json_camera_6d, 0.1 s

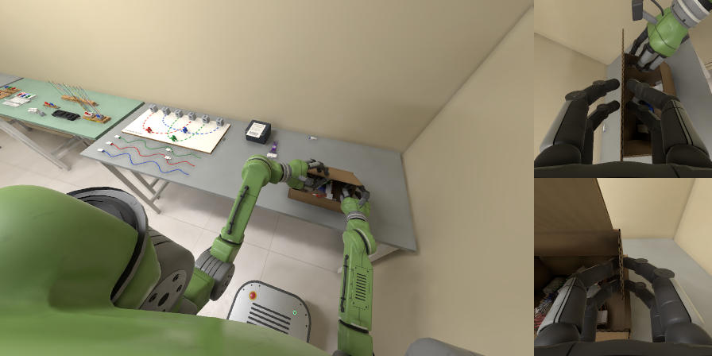R 350 41 720, 29 -61 74, 95 24 -18, 0, tips 18 -8 145, 18 6 146, -18 7 144, -18 -7 146. L 191 -9 630, 87 4 49, -20 94 28, 9, tips 18 12 147, 18 -13 146, -18 -12 146, -18 12 146. Base. Head 19 53. Camera 721, 0 -60 -80
{"right": {"position": [0.350, 0.041, 0.720], "rotation": [0.062, -0.756, -0.652, 0.954, 0.238, -0.185], "gripper": 0.000, "thumb": [0.018, -0.008, 0.145], "index": [0.018, 0.006, 0.146], "middle": [-0.018, 0.007, 0.144], "ring": [-0.018, -0.007, 0.146]}, "left": {"position": [0.191, -0.009, 0.630], "rotation": [0.447, 0.346, -0.825, -0.203, 0.937, 0.283], "gripper": 0.009, "thumb": [0.018, 0.012, 0.147], "index": [0.018, -0.013, 0.146], "middle": [-0.018, -0.012, 0.146], "ring": [-0.018, 0.012, 0.146]}, "base": [0.000, 0.000, 0.000], "head": [0.324, 0.929]}

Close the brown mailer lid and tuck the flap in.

{"right": {"position": [0.350, 0.041, 0.720], "rotation": [0.058, -0.756, -0.652, 0.954, 0.235, -0.188], "gripper": 0.000, "thumb": [0.018, -0.009, 0.145], "index": [0.018, 0.007, 0.146], "middle": [-0.018, 0.008, 0.144], "ring": [-0.018, -0.008, 0.146]}, "left": {"position": [0.191, -0.009, 0.630], "rotation": [0.447, 0.346, -0.825, -0.203, 0.937, 0.284], "gripper": 0.000, "thumb": [0.018, 0.000, 0.141], "index": [0.018, 0.005, 0.139], "middle": [-0.018, 0.005, 0.139], "ring": [-0.018, -0.004, 0.139]}, "base": [0.000, 0.000, 0.000], "head": [0.324, 0.929]}
